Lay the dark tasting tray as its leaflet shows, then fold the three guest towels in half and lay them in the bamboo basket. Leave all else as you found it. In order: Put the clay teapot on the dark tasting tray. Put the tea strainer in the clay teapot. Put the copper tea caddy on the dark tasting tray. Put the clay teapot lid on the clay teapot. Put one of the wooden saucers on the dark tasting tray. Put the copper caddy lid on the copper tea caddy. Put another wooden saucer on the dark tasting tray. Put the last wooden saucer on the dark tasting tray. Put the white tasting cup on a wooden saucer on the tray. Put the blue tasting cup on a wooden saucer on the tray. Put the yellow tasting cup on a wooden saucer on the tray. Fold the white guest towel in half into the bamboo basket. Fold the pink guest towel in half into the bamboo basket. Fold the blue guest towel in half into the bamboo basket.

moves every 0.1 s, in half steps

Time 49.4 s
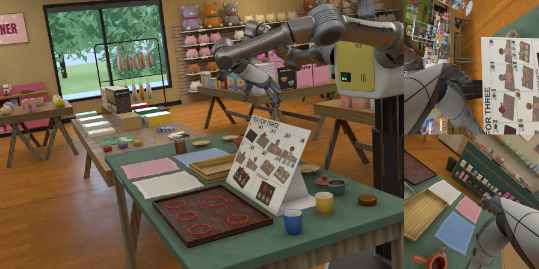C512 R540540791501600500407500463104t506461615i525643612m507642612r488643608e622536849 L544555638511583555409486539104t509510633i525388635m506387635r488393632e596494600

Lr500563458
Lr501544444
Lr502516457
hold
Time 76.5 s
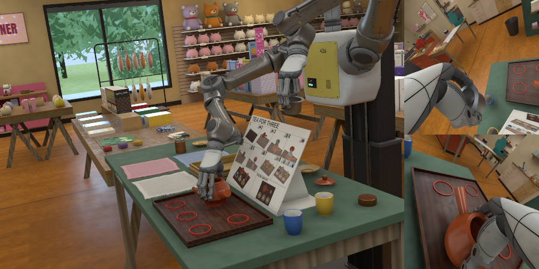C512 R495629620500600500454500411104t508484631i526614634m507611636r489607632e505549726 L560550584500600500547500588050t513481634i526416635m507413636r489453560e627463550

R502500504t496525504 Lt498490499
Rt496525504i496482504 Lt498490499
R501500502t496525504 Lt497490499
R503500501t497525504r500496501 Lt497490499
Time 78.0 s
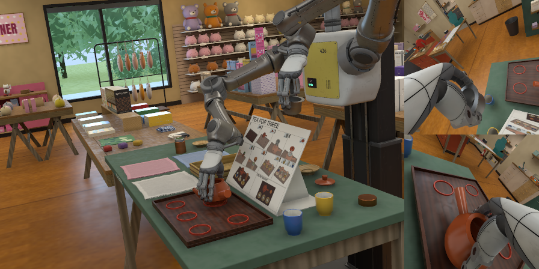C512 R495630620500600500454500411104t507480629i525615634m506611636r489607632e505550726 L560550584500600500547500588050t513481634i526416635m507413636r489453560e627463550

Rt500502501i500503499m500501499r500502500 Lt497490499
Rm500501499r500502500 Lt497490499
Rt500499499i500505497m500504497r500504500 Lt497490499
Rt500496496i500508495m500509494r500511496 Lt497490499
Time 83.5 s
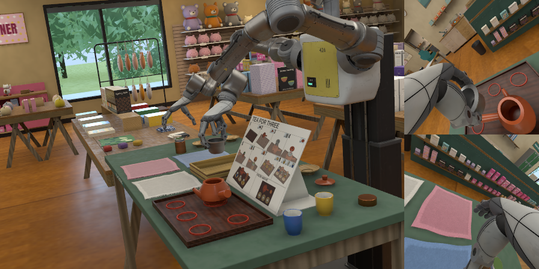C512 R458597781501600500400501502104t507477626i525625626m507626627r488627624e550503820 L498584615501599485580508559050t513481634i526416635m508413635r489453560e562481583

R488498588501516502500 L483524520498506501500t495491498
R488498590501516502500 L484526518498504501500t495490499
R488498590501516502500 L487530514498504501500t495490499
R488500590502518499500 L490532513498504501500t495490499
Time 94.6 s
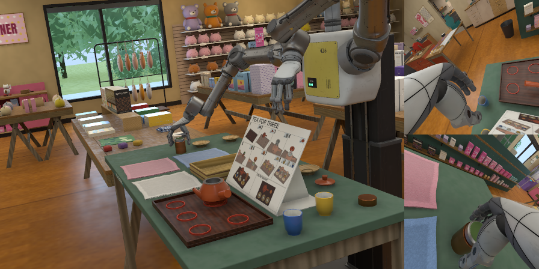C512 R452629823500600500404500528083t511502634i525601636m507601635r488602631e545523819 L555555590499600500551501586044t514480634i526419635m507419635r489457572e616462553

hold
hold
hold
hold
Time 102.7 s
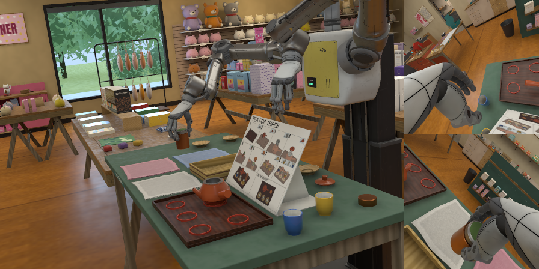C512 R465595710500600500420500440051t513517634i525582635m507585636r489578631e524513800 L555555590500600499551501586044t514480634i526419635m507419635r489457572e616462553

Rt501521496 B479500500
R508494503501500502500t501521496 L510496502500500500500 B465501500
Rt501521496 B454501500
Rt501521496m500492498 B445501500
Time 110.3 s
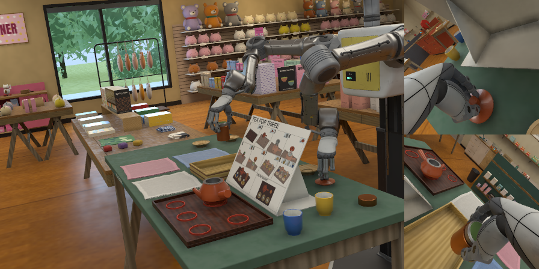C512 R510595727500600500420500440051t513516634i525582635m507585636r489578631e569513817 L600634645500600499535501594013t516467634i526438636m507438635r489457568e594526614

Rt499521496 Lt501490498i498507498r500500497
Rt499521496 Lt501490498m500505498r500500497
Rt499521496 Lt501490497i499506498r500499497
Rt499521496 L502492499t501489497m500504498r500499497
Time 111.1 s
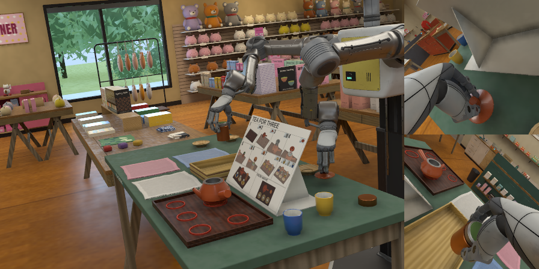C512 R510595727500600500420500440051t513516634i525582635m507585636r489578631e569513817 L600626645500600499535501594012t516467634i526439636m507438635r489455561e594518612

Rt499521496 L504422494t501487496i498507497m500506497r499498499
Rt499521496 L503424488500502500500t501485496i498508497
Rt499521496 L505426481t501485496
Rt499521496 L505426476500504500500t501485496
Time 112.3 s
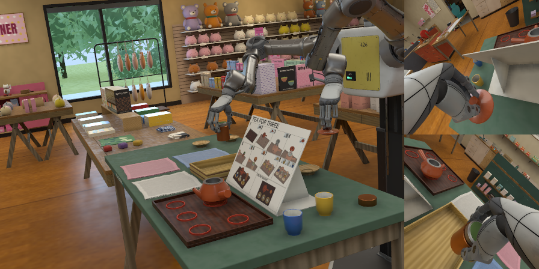C512 R510595727500600500420500440051t513516634i525582635m507585636r489578631e569513817 L601580628500600499543501590012t516467634i526439636m507439635r488453560e620473590

Rt499521496 L504438453500506500500t501486496e585450455
Rt499521496 L503440451500506500500t501486496e590456457
Rt499521496 L502440449500506500500t501486496
Rt499521496 L502442449500504500500t501486496
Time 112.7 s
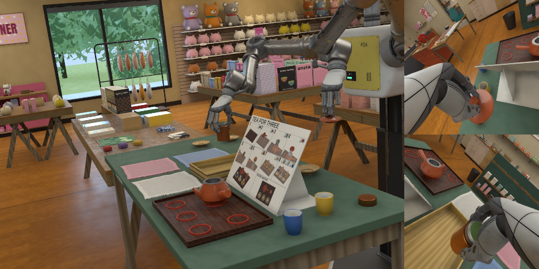C512 R510595727500600500420500440051t513516634i525582635m507585636r489578631e569513817 L601567618500600500547500588012t516467634i526439636m507439635r488453560e640464579

Rt499521496 L502442449498504501500t501486496
Rt499521496 L502446454498506501500t501486496
Rt499521496 L500460465t501486496
Rt499521496i499488498 L502476480500502500500t501485496
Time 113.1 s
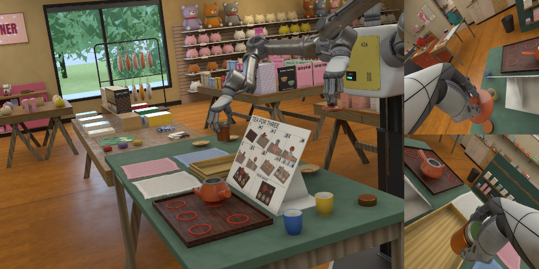C512 R510595727500600500420500440051t513516634i525582635m507585636r489578631e569513817 L601556609500600499550501586012t516467634i526439636m507439635r488453560e658461572

Rt499521496 L501488491t501485496
Rt498521496 L501496497t501486496
Rt498521496 Lt501486496
Rt498521496i498488498 Lt501486496
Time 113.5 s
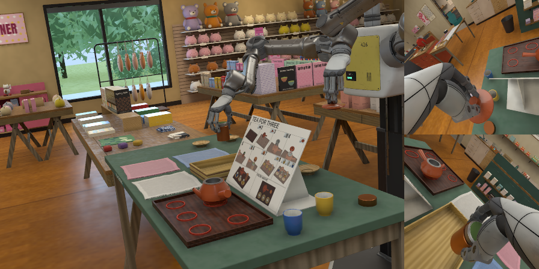C512 R510595727500600500420500440051t513516634i526582635m507585636r489578631e569513817 L601555608500600500551501586012t516467634i526439636m507438635r488453560e660461571

Rt498521496 L504498500t501486495
Rt498521496 Lt501485495
Rt498521496 L504498500t501486496
Rt498521496 Lt501486496
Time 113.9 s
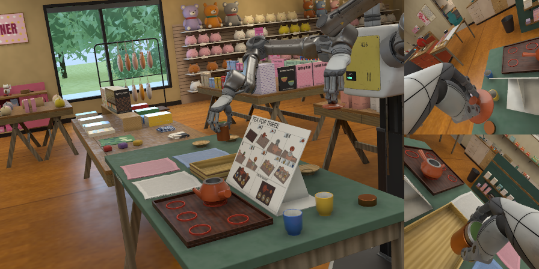C512 R510595727500600500420500440051t513516634i525582635m507585636r489578631e569513817 L601555608500600499551501586012t516467634i526439636m507438635r488453560e660461571

Rt498521496 Lt501486496
Rt498521496 Lt501486496
Rt498521496 Lt501486496
Rt498521496 Lt501486496
Rt498521496 Lt500486496 B504500500
Rt498521496 Lt500486496 B512500500
Rt498521496 Lt500486496 B522500500
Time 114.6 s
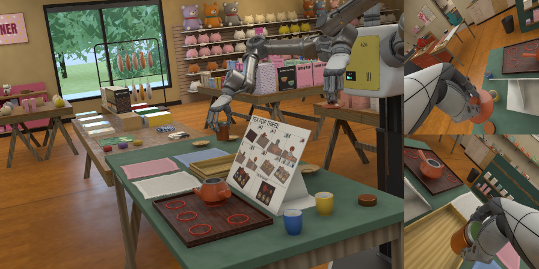C512 R510594727499600500420500440051t513516634i525582635m507585636r489578631e567513816 L600554608499600499551501586012t516467634i526439636m507439635r488453560e658461570

Rt498521496 Lt500486496 B532500500
Rt498521496 Lt500486496 B540499500
Rt498521496 Lt500486496 B545499500
Rt498521496 Lt500486496 B549499500
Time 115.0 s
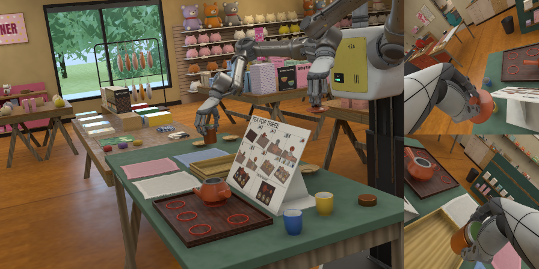C512 R493595720500600500420500440051t513516634i525582635m507585636r489578631e552513810 L583555601500600499551500586012t516467634i526439636m507439635r488453560e643462564

Rt498521496 L508496503t500486496 B551500499
Rt498521496 Lt500486496 B550500499
Rt498521496 Lt500486496 B546499500
Rt498521496 Lt500486496 B540499500
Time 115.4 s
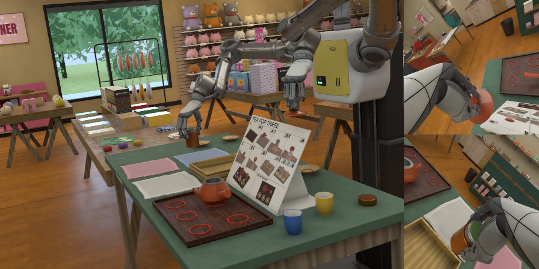C512 R473595713500600500420500440051t513516634i525582635m507585636r489578631e532513803 L564555594500600499551500586012t516467634i526439636m507439635r488453560e623461557

Rt498521496 Lt500486496 B534500500
Rt498521496 Lt500486496 B525500500
Rt498521496 Lt500486496 B514500500
Rt498521496 Lt500486496
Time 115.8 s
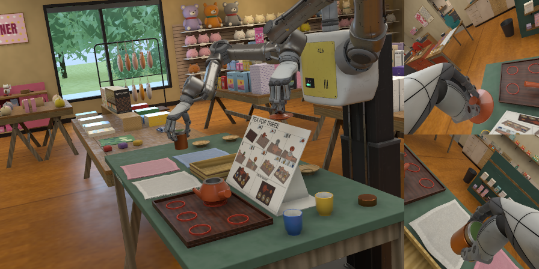C512 R463595709500600500420500440051t513516634i525582635m507585636r489578631e522513799 L553555590500600499551500586012t516467634i526439636m507439635r488453560e613461553

Rt498521496 Lt500486496
Rt498521496m500492498 Lt500486496
Rt498521496 Lt500486496
Rt498521496 Lt500486496
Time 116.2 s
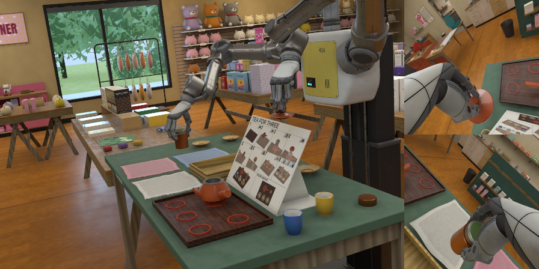C512 R464595709499600500420500440051t513516634i525582635m507585636r489578631e522513799 L554554590500600499551501586012t516467634i526439636m507439635r488453560e613461553

Rt498521496 Lt500486496
Rt498521496 Lt500486496
Rt498521496 Lt500486496
Rt498521496 Lt500486496
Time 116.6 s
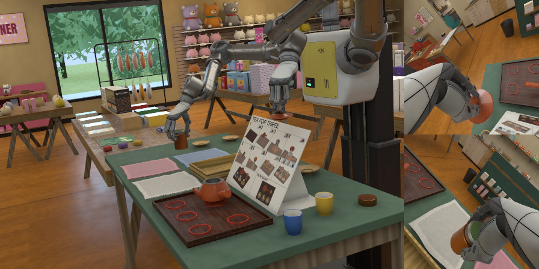C512 R463595709500600500420500440051t513516634i525582635m507585636r489578631e522513799 L554555590500600499551501586012t516467634i526439636m507439635r488453560e613461553

Rt498521496 Lt500486496
Rt498521496 L494500501t500486496
Rt498521496 L477504503500504500500t500486496
Rt498521496 L459506507500508500500t500486496
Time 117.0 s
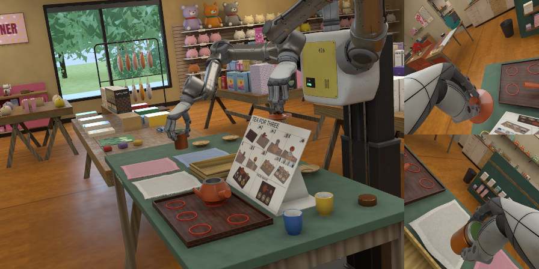C512 R463595709500600500420500440051t513516634i525582635m507585636r489578631e522513799 L552555590500600499551501586012t516467634i526439636m507439635r488453560e611462553

Rt498521496 L441508510500510500500t500486496
Rt498521496 L431510512501512502500t500486496
Rt497521496 L429510513501512502500t500486496
Rt497521496 L430512515501512502500t500486496e445508524
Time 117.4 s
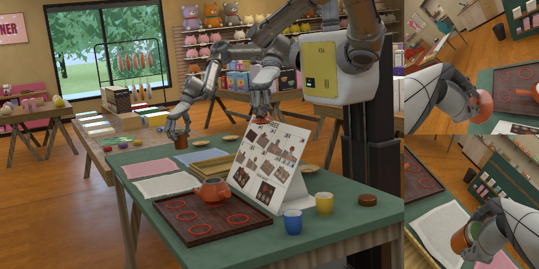C512 R463595709500600500420500440051t513516634i525582635m507585636r489578631e522513799 L537558593501600499558500581012t516467634i526439636m507439635r488453560e600463556

Rt497521496 L431514517501512502500t500486496
Rt497521496 L433520522501512502500t500486496
Rt497521496 L437528527499512503500t500486496
Rt497521496 L441534530499512503500t500486496
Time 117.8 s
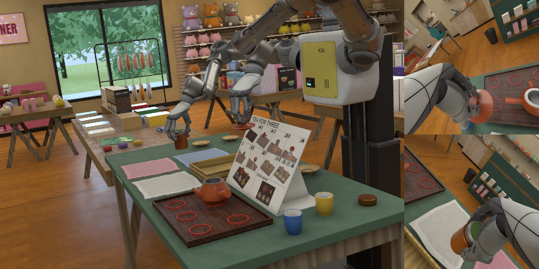C512 R463595709500600500420500440051t513516634i525582635m507585636r489578631e522513799 L522562598501600499565500576012t516467634i526439636m507439635r488453560e588466562

Rt497521496 L449538533501512502500t500486496
Rt497521496 L454540535501512502500t500486496
Rt497521496 L456542539502512504500t500486496
Rt497521496 L456544539502512504500t500486496
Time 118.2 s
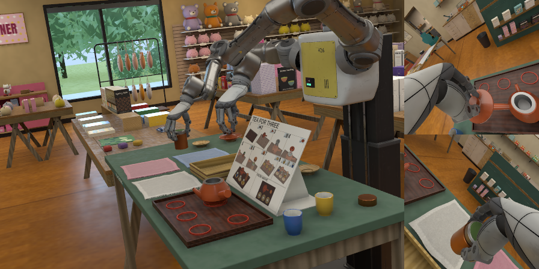C512 R463595709500600500420500440051t513516634i525582635m507585636r489578631e522513799 L510571605500600499572500570012t516467634i526439636m507439635r488453560e576473568

Rt497521496 L456544539501512502500t500486496
Rt497521496 L456546539501512502500t500486496e449536537
Rt497521496 L459548537501510502500t500486496
Rt497521496 L462552534501508502500t500486496
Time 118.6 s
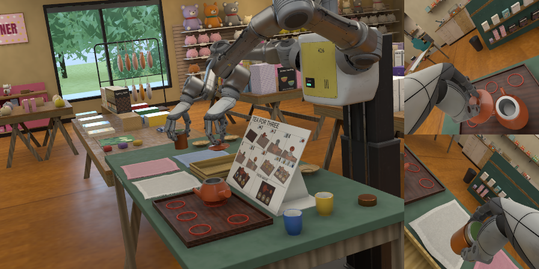C512 R463595709500600500420500440051t513516634i525582635m507585636r489578631e522513799 L500582614500600499577500564012t516467634i526439636m507439635r488453560e565480576

Rt497521496 L469558529501508502500t500486496
Rt497521496 L477564523501506502500t500486496
Rt497521496 L487568516501504502500t500486496
Rt497521496 L493564509t500486496
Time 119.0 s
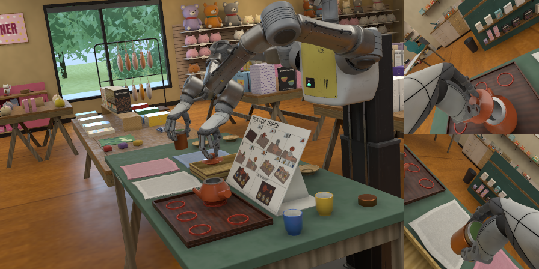C512 R463595709500600500420500440051t513516634i525582635m507585636r489578631e522513799 L494596619501600500580500560012t516467634i526439636m507439635r488453560e557491581

Rt497521496 L500548504t500486496m499506498
Rt497521496 L503530501t500486496
Rt497521496 L504512500t500486496
Rt497521496 Lt500486496
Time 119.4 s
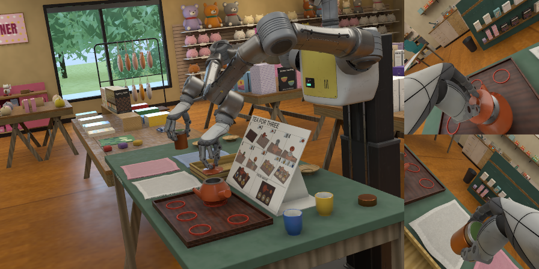C512 R463595709500600500420500440051t513516634i525582635m507585636r489578631e522513799 L494604620500600500580500560012t516467634i526439636m506439636r488453560e555497582

Rt497521496 Lt500486496
Rt497521496 Lt500486496
Rt497521496 Lt500486496
Rt497521496 Lt500486496
Rt497521496 L501498497t499486496
Rt497521496 Lt499486496
Rt497521496 Lt499486496
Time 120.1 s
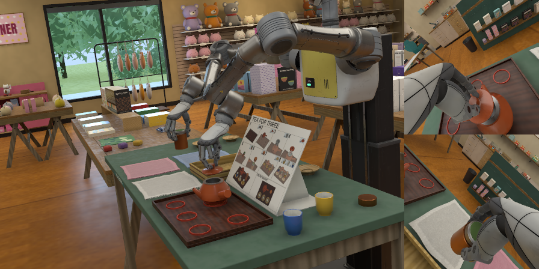C512 R463595709500600500420500440051t513516634i525582635m507585636r489578631e522513799 L494604620500600500580500560012t516467634i526439636m506439636r488453560e555497582

Rt497521496 Lt499486496
Rt497521496 Lt499486496
Rt497521496 Lt499486496
Rt497521496 L504504498t499486496
Rt497521496 L502512499t499486496
Rt496521496 L502518499t499486496
Rt496521496 L503522501t499486496m500506497
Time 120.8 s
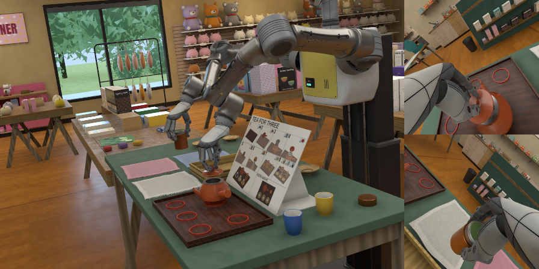C512 R463595709500600500420500440051t513516634i525582635m507585636r489578631e522513799 L493606620500600500580500560012t516467634i526439636m506439636r488453560e554499583

Rt496521496 L503520501t499486496
Rt496521496 L503514501t499486496
Rt496521496 L504506498t499486496
Rt496521496 Lt499486496
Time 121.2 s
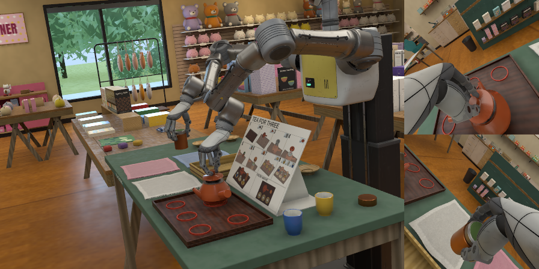C512 R463595709500600500420500440051t513516634i525582635m507585636r489578631e522513799 L493610620500600500580500560012t516467634i526439636m507439635r488453560e553501583

Rt496521496 L504498498t499486496
Rt496521496 Lt499486496
Rt496521496 Lt499486496
Rt496521496 Lt499486496
Rt496521496 L504500498t499486496
Rt496521496 L504502498t499486496
Rt496521496 L502502499t499486496
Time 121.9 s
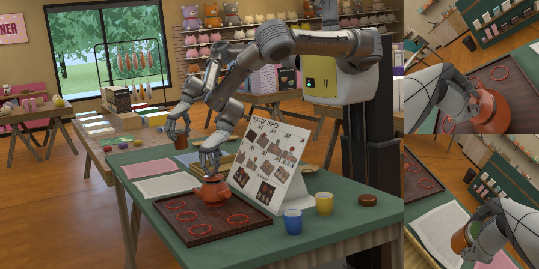C512 R463595709500600500420500440051t513516634i525582635m507585636r489578631e522513799 L494610620500600500580500560012t516467634i526439636m507439635r488453560e553502583

Rt496521496 L503502501t498486496
Rt496521496 L504502500t498486496
Rt496521496 L504502498t498486496
Rt496521496 Lt498486496
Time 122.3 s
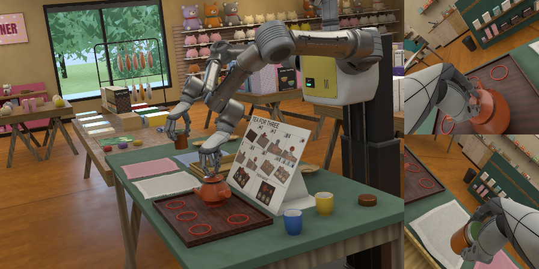C512 R463595709500600500420500440051t513516634i525582635m507585636r489578631e522513799 L494611620500600500580500560012t516467634i526439636m507439635r488453560e553502583

Rt496521496 L502500499t498486496
Rt496521496i499488499 L502502499t498486496
Rt496521496 L504502498t498486496
Rt496521496 L504502498t498486496
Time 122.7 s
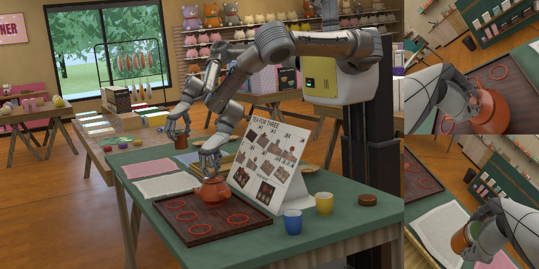C512 R463595709500600500420500440051t513516634i525582636m507585636r489578631e522513799 L493612620500600500580500560012t516467634i526439636m507439635r488453560e553503584

Rt496521496i499488498 Lt498486496
Rt496521496 L502502499t498486496
Rt496521496 L502502499t498486496
Rt496521496 L504502500t498486496
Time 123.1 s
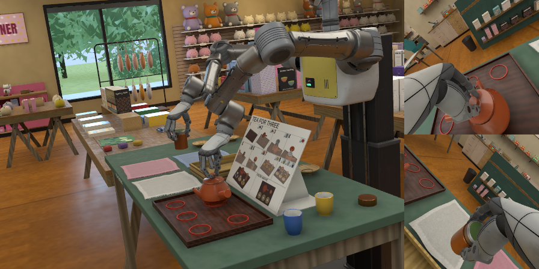C512 R463595709500600500420500440051t513516634i526582636m507585636r489578631e522513799 L493613620500600500580500560012t516467634i526439636m507439635r488453560e553504584

Rt496521496 L504502500t498486496
Rt496521496 L504502498t498486496
Rt496521496 L504504498t498486496m500505498
Rt496521496 Lt498486496
Rt496521496 L502498499t498486496
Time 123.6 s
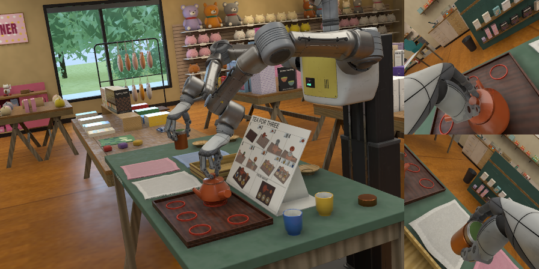C512 R463595709500600500420500440051t513516634i526582636m507585636r489578631e522513799 L493613620500600500580500560012t516467634i526439636m507439635r488453560e553504584

Rt496521496 Lt498486496
Rt496521496 Lt498486496
Rt496521496 Lt498486496
Rt496521496 Lt498486496
Rt496521496 Lt498486496
Rt496521496 Lt498490497i499506498m500504498
Rt496521496 Lt499497499i500502499m500501499
Rt496521496 Lt500501500i500499500m500499500
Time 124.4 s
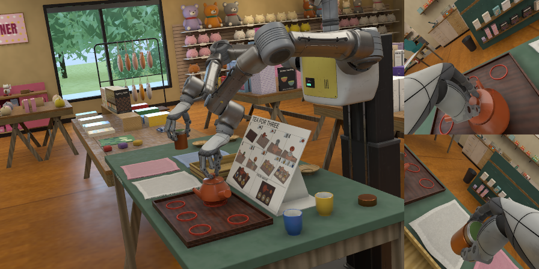C512 R463595709500600500420500440051t513516634i526582636m507585636r489578631e522513799 L493613620500600500580500560013t516468634i526438636m507438635r488453560e553504584

Rt496521496
Rt496521496 Lt500501500i499499500m500499500
Rt496521496 Li500499500m500499500
Rt496521496 Lt500503500i500496500m500496500
Rt496521496 L504498498t499507500i500491500m500490500r500502504
Rt496521496 Lt499509500i500487500m500487500r500501505
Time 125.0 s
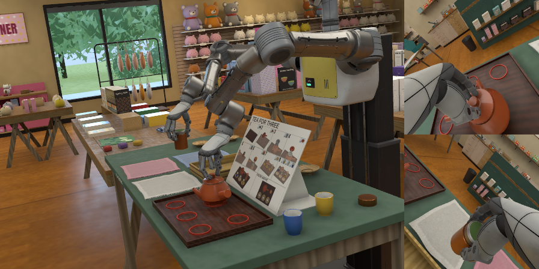C512 R463595709500600500420500440051t513516634i526582636m507585636r489578631e522513799 L493613620500600500580500560026t515474634i526431636m507431635r488454562e553504584

Rt496521496 Lt499507500i500489500m500489500r501501506
Rt496521496 Lr501501506
Rt496521496 Lt500500501
Rt496521496 Lt500498500r500502504
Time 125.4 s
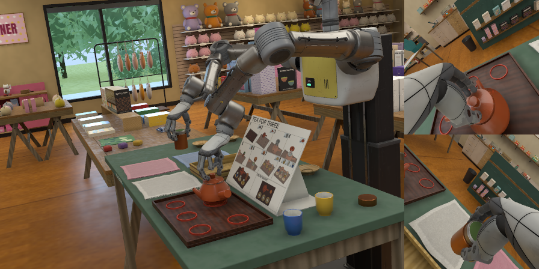C512 R463595709500600500420500440051t513516634i526582636m507585636r489578631e522513799 L493613620500600500580500560040t514478634i526422636m507422635r489456569e553504584

Rt496521496
Rt496521496 Lr500501502
Rt496521496
Rt496521496
R504496494t496521496 L504494498t500502500i500498500m500498500
R506492478500498500500t496521496 L504474498t499505500i500495500m500495500
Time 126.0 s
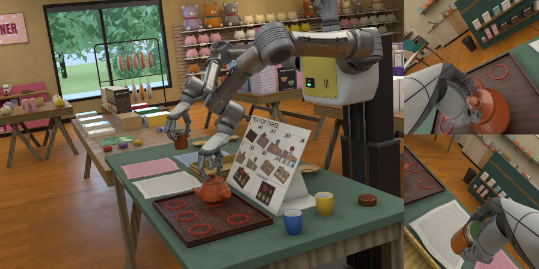C512 R463595708500600500420500440051t513516634i526582636m507585636r489578631e522513799 L493612620500600500580500560040t514477634i526421636m507421635r489457571e553504584

R510488457500494500500t496521496 L506450498t499508500i500491500m500491500
R513484438500490500500t496521496 L509428492t498510500i500490500m500490500
R514484426500490500500t496521496 L517418484t498511500i500489500m500489500
R514482420500490500500t496521496 L529418470500496500500t498512500i500489500m500489500
